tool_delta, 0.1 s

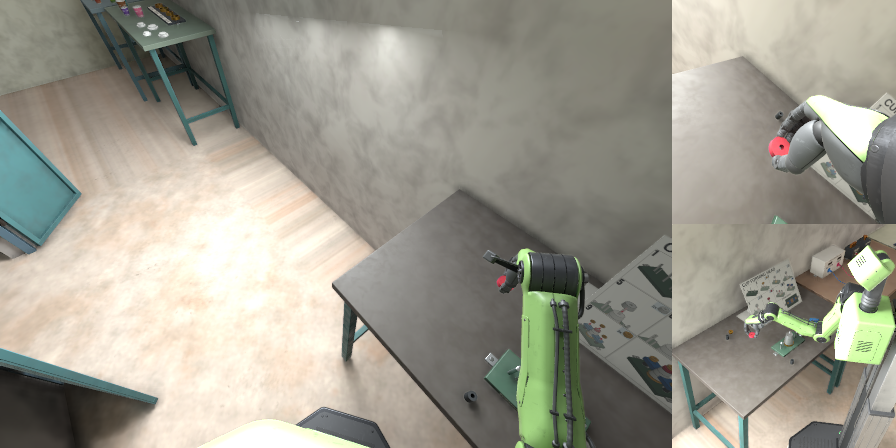R 394 604 311, 0 100 0, 67 0 75, 28, tips 15 25 124, 23 68 125, 6 68 125, -10 42 56. Base. Camera 752, 0 78 62, 100 0 0

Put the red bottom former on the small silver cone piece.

R500500499500500500485t502518495i499492498m500491497r500499501 B452502444
